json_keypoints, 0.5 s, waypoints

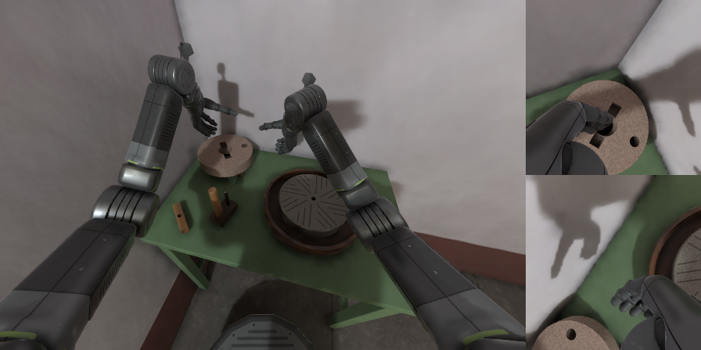R 667 -22 196, 51 69 -51, 17 -67 -73, 76, tips 15 1 124, 21 92 125, 4 92 125, -12 93 122, -28 94 107. L 697 139 236, 35 -71 -61, -37 -70 61, 96, tips 15 12 123, 21 -106 124, 4 -106 125, -13 -107 122, -28 -104 102. Base. Camera 149 15 551, 69 -1 -73, -1 -100 1
{"right": {"points": [605.8, -105.0, 257.3, 659.0, 9.6, 230.7, 675.5, -54.2, 161.1], "thumb": [15.1, 1.4, 124.3], "index": [21.0, 92.3, 125.0], "middle": [4.1, 92.1, 125.3], "ring": [-12.3, 93.0, 121.6], "little": [-27.9, 94.1, 107.4]}, "left": {"points": [654.3, 224.5, 309.0, 675.0, 98.2, 271.7, 718.3, 179.5, 201.0], "thumb": [15.0, 12.0, 123.1], "index": [21.1, -105.7, 124.2], "middle": [4.0, -106.2, 125.3], "ring": [-12.6, -106.9, 121.5], "little": [-28.2, -104.4, 102.2]}, "base": [0.0, 0.0, 0.000]}

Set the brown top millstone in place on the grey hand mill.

{"right": {"points": [604.8, -104.9, 257.8, 658.1, 9.8, 231.3, 674.6, -54.1, 161.6], "thumb": [15.3, 1.6, 123.9], "index": [21.0, 92.5, 125.0], "middle": [4.1, 92.0, 125.2], "ring": [-12.3, 92.4, 121.6], "little": [-28.0, 95.6, 106.9]}, "left": {"points": [652.3, 224.7, 310.1, 672.4, 98.4, 272.6, 717.2, 179.5, 202.8]}, "base": [14.4, 0.0, 0.008]}
